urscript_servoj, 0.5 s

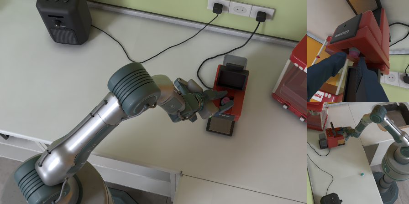R joints 42 49 116 5 -36 -2, 518 -455 230, 54 -56 -63, 72 70 0, 29. Torso joints 490. Camera -156 -433 1931, 33 12 -94, 24 -97 -4
servoj([0.7295, 0.8627, 2.0166, 0.0928, -0.6340, -0.0270])
rq_move(173)
set_torso([0.490])

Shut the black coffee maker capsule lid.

servoj([0.5075, 0.7028, 2.0987, 0.6719, -0.6698, -0.2620])
rq_move(56)
